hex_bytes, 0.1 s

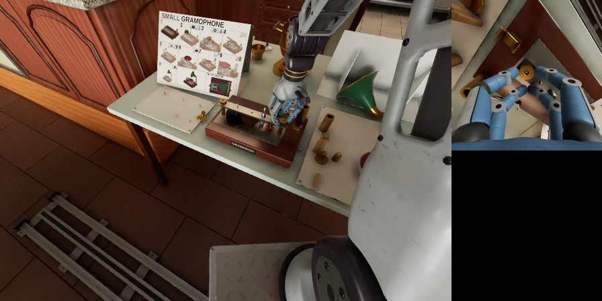R 188 448 488, 0 100 0, -95 0 -30, 24, tips 18 -20 146, 18 20 146, -18 8 147, -18 -6 147. Base. Head -3 53. Camera 554, 0 79 61, 100 0 0

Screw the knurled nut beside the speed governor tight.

800800800800800800FB180086E7D28007657BF8007837AB8008947A4800800800800800
